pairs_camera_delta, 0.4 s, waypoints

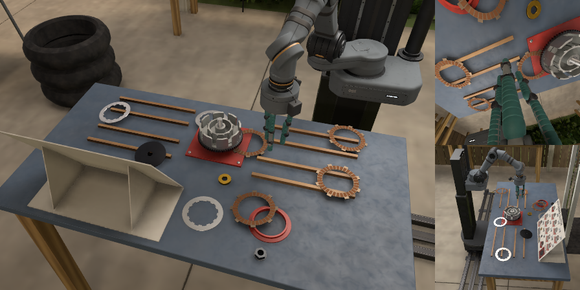R 167 -13 1117, 1 72 70, -100 6 -4, 40. Base. Camera 893, -2 -71 -70

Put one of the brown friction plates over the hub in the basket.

position x=+127 y=+92 z=-26 rotation rx=-0.1 ry=-4.0 rz=-4.0
